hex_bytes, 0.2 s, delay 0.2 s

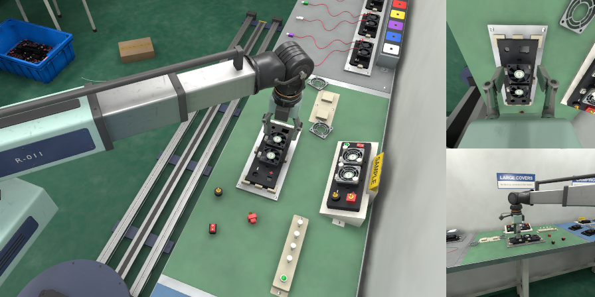R 149 741 626, 1 100 0, 95 -1 -32, 62. Base. Camera 796, 0 79 61, 100 0 0

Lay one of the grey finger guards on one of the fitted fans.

A589348067FD7CF5565AA800800800
